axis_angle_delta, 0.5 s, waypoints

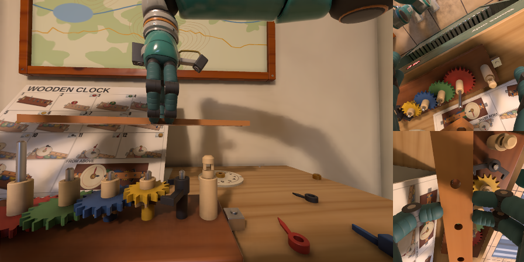R 427 40 137, 0 0 -100, -97 -23 1, 28, tips 0 -24 129, 12 21 131, -12 21 131. L 276 253 166, 1 1 -100, 54 84 1, 126, tips 0 75 145, 12 -74 147, -12 -74 147. Base. Camera 197 -6 123, 100 -6 2, -6 -100 0

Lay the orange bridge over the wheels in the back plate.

right position: -1.4 8.2 -1.3; rotation: 0.03 -0.02 -1.00 13.6; gripper: 1.3; thumb: 0.0 0.5 -0.2; index: 0.0 -0.4 -0.1; middle: 0.0 -0.4 -0.1
left position: 0.0 0.0 0.0; rotation: -0.99 -0.16 -0.05 0.1; gripper: 12.6; thumb: 0.0 0.0 0.0; index: 0.0 0.0 0.0; middle: 0.0 -0.1 0.0
base: 0.0 -0.1 0.0
